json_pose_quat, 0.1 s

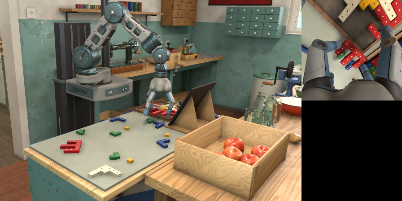R 488 20 73, 0 0 -100, 100 0 0, 88, tips 0 -53 157, 106 0 151, 0 54 157, -106 0 151. Base. Camera 1306 -1052 507, -61 74 -28, 77 64 3
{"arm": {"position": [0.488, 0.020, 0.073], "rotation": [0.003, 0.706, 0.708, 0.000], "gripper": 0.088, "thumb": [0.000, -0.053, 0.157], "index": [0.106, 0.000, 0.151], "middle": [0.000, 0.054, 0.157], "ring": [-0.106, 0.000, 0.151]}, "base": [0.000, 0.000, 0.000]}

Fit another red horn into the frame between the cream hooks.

{"arm": {"position": [0.469, 0.073, 0.070], "rotation": [0.000, 0.706, 0.709, 0.000], "gripper": 0.073, "thumb": [0.000, -0.048, 0.157], "middle": [0.000, 0.045, 0.156], "ring": [-0.105, 0.000, 0.152]}}
